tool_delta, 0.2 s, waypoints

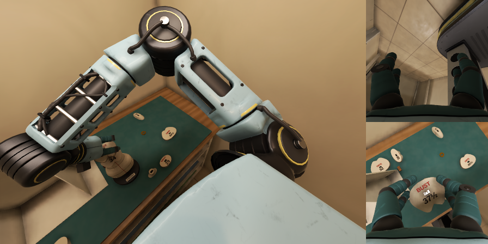R -276 378 202, -14 83 54, 97 0 26, 35, tips 19 -26 130, 19 25 130, -19 44 131, -19 -44 131. L -108 973 -374, 39 90 -20, 8 19 98, 112, tips 19 66 131, 19 -66 131, -19 -66 131, -19 66 131. Base. Head -46 50. Camera 1478, 0 77 64, 100 0 0

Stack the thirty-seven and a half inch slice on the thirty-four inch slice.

R481499529500500500499t500500500i500500500m500487499r500512499 L500500500500500500500 B500500500
